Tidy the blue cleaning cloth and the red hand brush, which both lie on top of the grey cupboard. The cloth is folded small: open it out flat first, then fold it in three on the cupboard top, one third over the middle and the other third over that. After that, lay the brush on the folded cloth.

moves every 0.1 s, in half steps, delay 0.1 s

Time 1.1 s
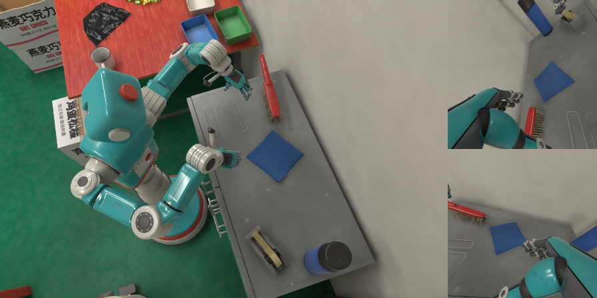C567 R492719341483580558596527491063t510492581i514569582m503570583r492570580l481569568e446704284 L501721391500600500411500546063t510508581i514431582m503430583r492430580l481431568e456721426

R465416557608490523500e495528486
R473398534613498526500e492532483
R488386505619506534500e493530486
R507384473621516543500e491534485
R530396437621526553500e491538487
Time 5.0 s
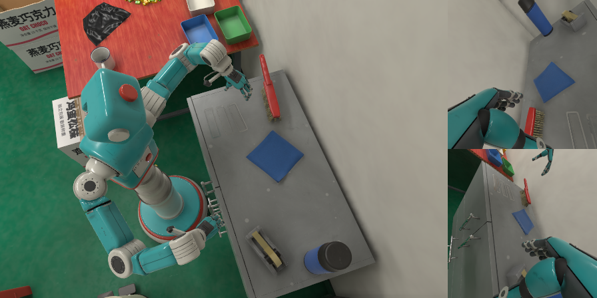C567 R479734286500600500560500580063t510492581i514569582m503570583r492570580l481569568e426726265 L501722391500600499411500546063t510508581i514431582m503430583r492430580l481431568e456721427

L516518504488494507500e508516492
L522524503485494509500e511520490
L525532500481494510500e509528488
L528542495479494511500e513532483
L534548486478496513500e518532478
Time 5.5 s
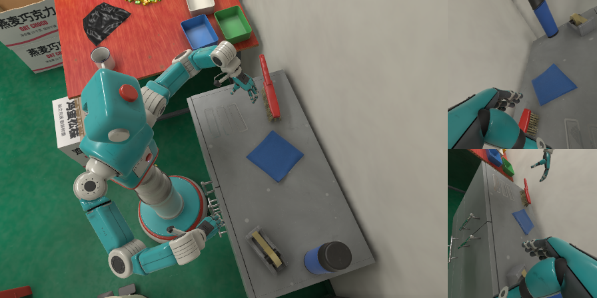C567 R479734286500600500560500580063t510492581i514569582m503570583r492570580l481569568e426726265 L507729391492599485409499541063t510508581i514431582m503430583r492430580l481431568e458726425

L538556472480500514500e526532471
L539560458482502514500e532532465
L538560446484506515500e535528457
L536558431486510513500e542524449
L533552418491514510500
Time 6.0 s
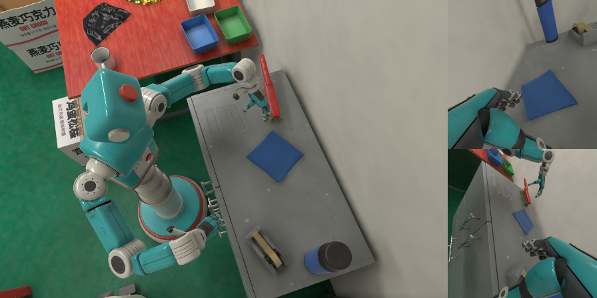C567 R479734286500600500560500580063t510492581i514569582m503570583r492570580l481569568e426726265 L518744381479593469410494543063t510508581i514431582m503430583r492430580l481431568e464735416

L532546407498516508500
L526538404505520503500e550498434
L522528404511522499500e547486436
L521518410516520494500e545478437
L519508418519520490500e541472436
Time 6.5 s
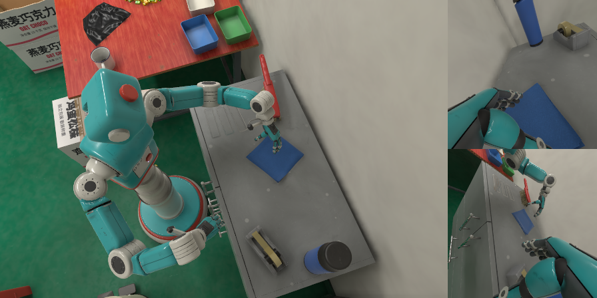C567 R479734286500600500560500580063t510492581i514569582m503570583r492570580l481569568e425726265 L526755356470592476419489558063t510508581i514431582m503430583r492430580l481431568e476736401

R496498501 L518500430522518487500e534468440
L516494444523516483500e528466445
L515490456521514483500e522466452
L515486467521510483500e519466457
L514486477518508484500e513470464
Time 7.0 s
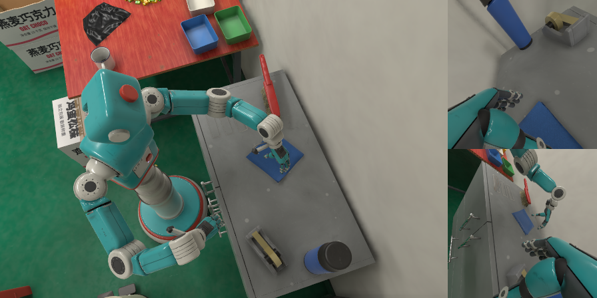C567 R479734286500600500560500580063t510492581i514569582m503570583r492570580l481569568e425726265 L532754341481598499427486567063t510508581i514431582m503430583r492430580l481431568e484728387

L512486486514506487500e510478469
L506488491509504490500e508482477
L501492496506502493500
hold
hold
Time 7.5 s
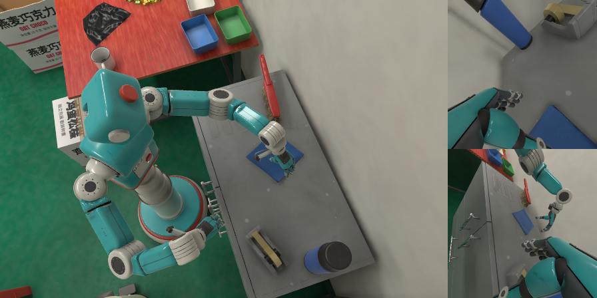C567 R479734286500600500560500580063t510492581i514569582m503570583r492570580l481569568e425726265 L535752338490599510428486568063t510508581i514431582m503430583r492430580l481431568e486723382

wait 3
L493498502
hold
L493498502
hold
L496498501
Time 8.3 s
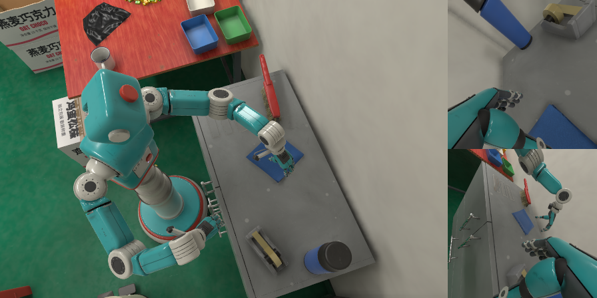C567 R479734286500600500560500580063t510492581i514569582m503570583r492570580l481569568e425726265 L535752338490599509428486568063t510508581i514431582m503430583r492430580l481431568e486723383

hold
L498514501501500502500t500490501i500510501m500511500r500511500l500508504
L502546500503500503500t500491502i500505501m500503500r500506500l500504502
L502566500503500503500t500498500i500501500m500502500r500502500l500502501
L500564500503500503500t500498500i500503500m500505500r500505500l500504502
L498552501i500503500m500505500r500505500
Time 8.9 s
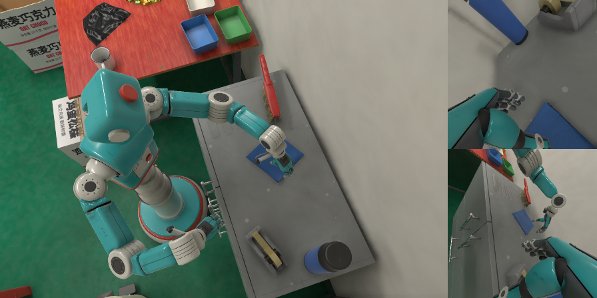C567 R479734286500600500560500580063t510492581i514569582m503570583r492570580l481569568e425726265 L536760338488599511428484568055t510500583i514436583m503435583r492436580l482437570e486726380

L496542501t500497500r500504500
L496528501t500497500i500503500m500503500r500502500
L496512501
Lt500494500
Lt501476497i500511500m500507499
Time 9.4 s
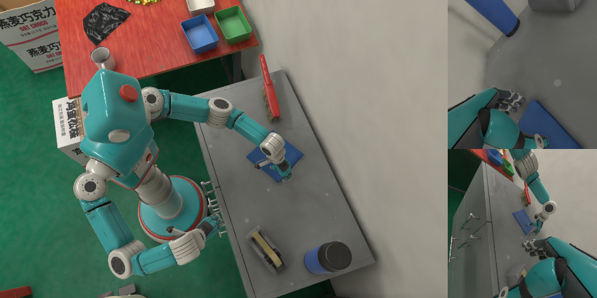C567 R479734286500600500560500580063t510492581i514569582m503570583r492570580l481569568e425726265 L536770338487598512428482568046t510498583i514441583m503441583r492441580l481441572e485729378

Lt500498500i500501500m500501500
Lt500505499m500499500
Li500495499
hold
L495500503
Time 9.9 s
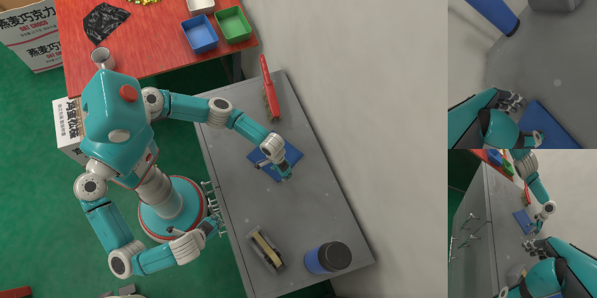C567 R479734286500600500560500580063t510492581i514569582m503570583r492570580l481569568e425726265 L536770338487598512428482568041t510494582i514443583m503443583r492442580l481441572e485729378

L493504502t500501500
L494506500
L496506501
L496506501
L493508502
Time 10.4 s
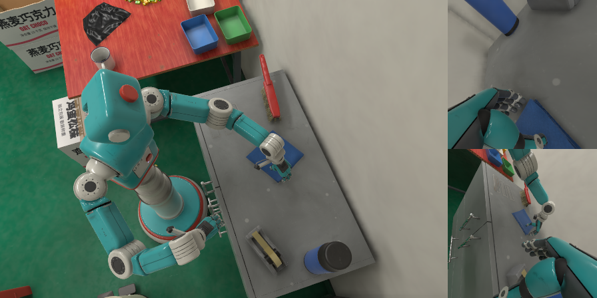C567 R479734286500600500560500580063t510492581i514569582m503570583r492570580l481569568e425726265 L536771338487598512428482568044t510496582i514442582m503442583r492442580l481441572e485730377

L493508502
L496506501
L496506501
L496506501
L495506503
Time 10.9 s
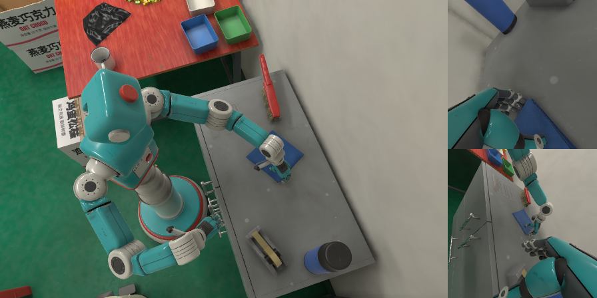C567 R479734286500600500560500580063t510492581i514569582m503570583r492570580l481569568e425726265 L536774338487598512428483568044t510496582i514442582m503442583r492442580l481441572e484731377

L493506502
L496498501
L495498503
hold
L493498502m500499500
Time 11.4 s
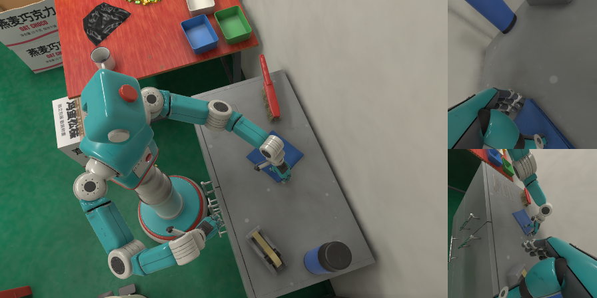C567 R479734286500600500560500580063t510492581i514569582m503570583r492570580l481569568e425726265 L536775338488598512428483568044t510496582i514442582m503443583r492442580l481441572e484731376

hold
hold
L493498502492500492500
L493496504484500483500
L493494504480500481500
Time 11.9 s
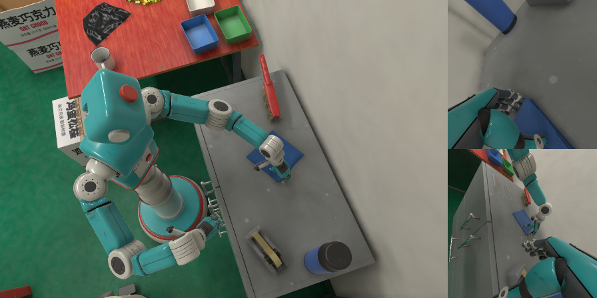C567 R479734285500600500560500580063t510492581i514569582m503570583r492570580l481569568e425726265 L536775338490599510428486568044t510496582i514442582m503442582r492442580l481441572e484732378

L493494502482500481500
L493496502489500487500
hold
hold
hold
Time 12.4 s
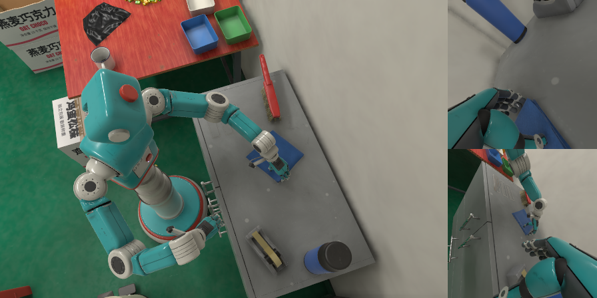C567 R479734286500600500560500580063t510492581i514569582m503570583r492570580l481569568e425726265 L536774339502600498427503569044t510496582i514442582m503442583r492442580l481441572e482735387

Lt500494500i500506500m500505500r500505500l500505500
Ll500505500
Lt500494500i500506500m500505500r500505500l500504500
Lt500495500i500505500m500505500r500505500l500500499
Lt500496500i500505500m500505500r500505500l500498498
Lt500496500i500504500m500505500r500505500l500497499
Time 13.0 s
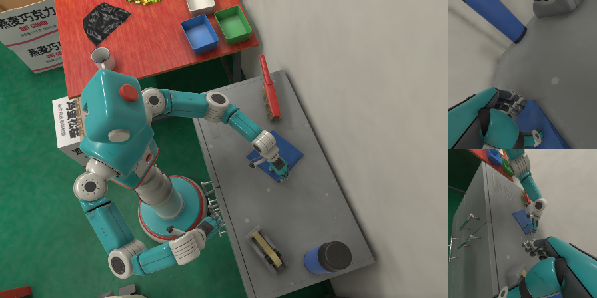C567 R479734286500600500560500580063t510492581i514569582m503570583r492570580l481569568e425726265 L536774339502600498427503569031t510490582i514449582m503448583r492448581l482448574e482735387

Lt500496500i500504500m500505500r500506500l500494498
Lt500496500i500504500m500505500r500506500
Li500504500m500505500r500506500
Lt500496500i500504500m500505500r500506500
Li500504500m500505500r500506500
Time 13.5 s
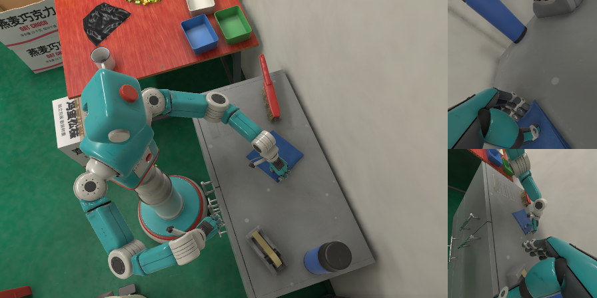C567 R479734286500600500560500580063t510492581i514569582m503570583r492570580l481569568e425726265 L536774339502600498427503569019t510484582i514455583m503455583r492456581l482441572e482735387

Lt500496500i500504500m500505500r500506500
Lt500497500i500504500m500505500r500506500
Lt500497500i500505500m500505500r500506500
Lt500497500i500505500m500505500r500506500
Lt500497500i500505500m500505500r500506499
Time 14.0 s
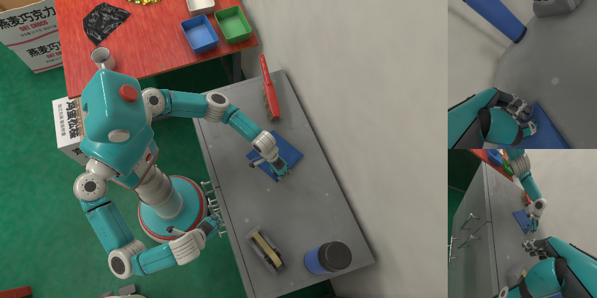C567 R479734286500600500560500580063t510492581i514569582m503570583r492570580l481569568e425726265 L536774339502600498427503569007t510479582i514461583m503463583r492465581l482441572e482735387

Lt500496500i500505500m500505500
Lt500496500i500505499m500505500
Lt500496500i500506498m500505499
Lt500495500m500504499r500501500
Lt500493499
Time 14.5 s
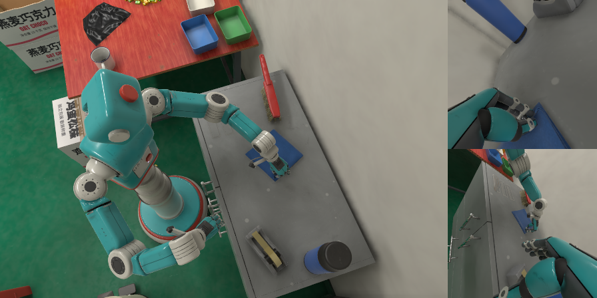C567 R479734286500600500560500580063t510492581i514569582m503570583r492570580l481569568e425726265 L536774339502600498427503569000t510477582i514467583m503469583r492471580l482441572e482735387

Lt500492499
Lt500492499
hold
Lt501493499
Lt501490497i499501500m500502499l500502501
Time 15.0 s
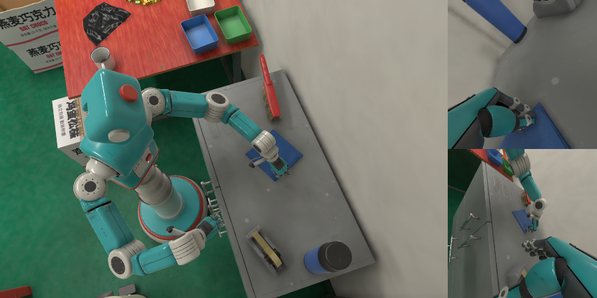C567 R479734286500600500560500580063t510492581i514569582m503570583r492570580l481569568e425726265 L536774339502600498427503569000t509473583i514468582m502471583r492472580l482441572e482735387

Lt502482494i499505498m501504498
Lt503475488i498510495m501506496
Lt504475487i498513494m502507496
hold
Lt503481489l500499500
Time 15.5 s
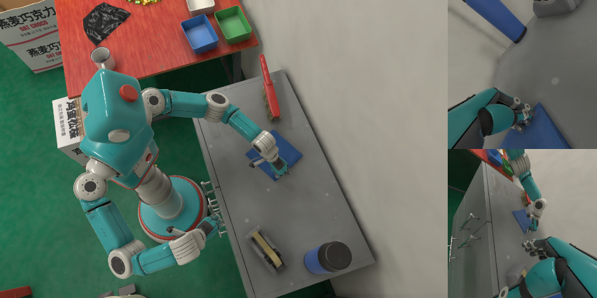C567 R479734286500600500560500580063t510492581i514569582m503570583r492570580l481569568e425726265 L536774339502600498427503569000t510465581i516468583m503471583r492472580l482443573e482735387

hold
Lt504488493
hold
hold
Lt504488492
Lt504487492i497511494
hold
hold
hold
Li498509496
hold
hold
Li498511494
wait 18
L499482506
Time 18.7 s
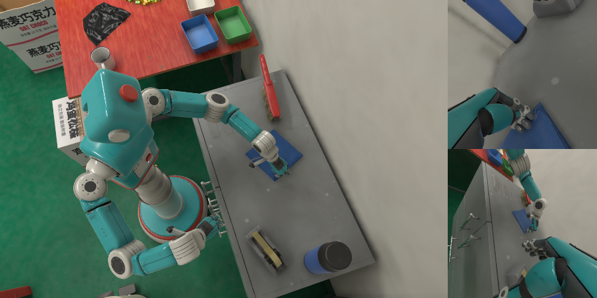C567 R479734286500600500560500580063t510492581i514569582m503570583r492570580l481569568e425726265 L536774339502600498427503569000t508457578i514471581m503475581r492472580l482442572e482735387

L499464510
L501456511
L501460511
L500474508
hold
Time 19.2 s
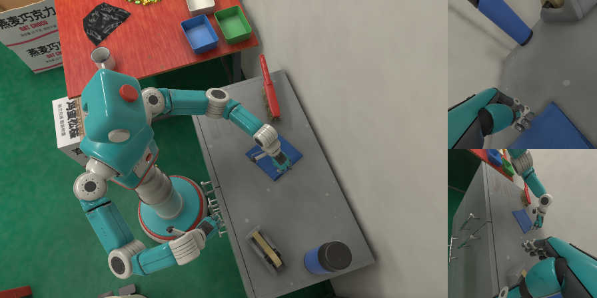C567 R479734286500600500560500580063t510492581i514569582m503570583r492570580l481569568e425726265 L537766341502600498427503569000t508457578i514471581m503475581r492472580l482442572e482732389

Lt502513505i500497502m499493502r500496500l500499500
Lt502513504
Lt501512503i500498501
hold
Lt501507502i500501499m499495502
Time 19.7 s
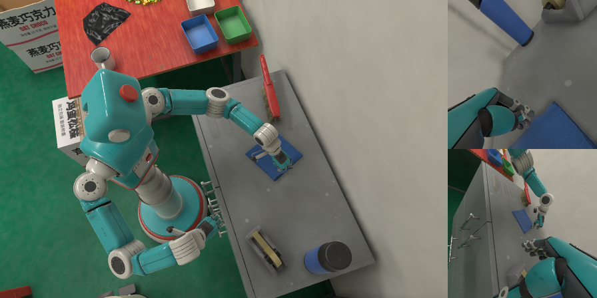C567 R479734286500600500560500580063t510492581i514569582m503570583r492570580l481569568e425726265 L537765341502600498427503569000t509461578i514468583m503474580r492469580l481441572e483732389

Lt500506503
Lt500505503i501501499m499495502
Lt500504503
Lt500510505i502496501m499492503r500496501
Lt499521506i501487502m499484504r499489502l500501500
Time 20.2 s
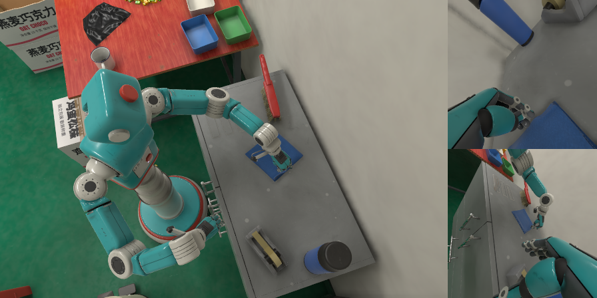C567 R479734286500600500560500580063t510492581i514569582m503570583r492570580l481569568e425726265 L537765341502600498427503569000t509461578i515470581m503473579r492468580l481441572e483732389

Lt499527505i501478501m498477503r499482501l501505500
Lt498529503i501479500m499477502l500504500
Lt499521500m500485500r500491499l500501500
Lt500510499i499494500r501495499l500501500
Lt501504499i498498500r501496499
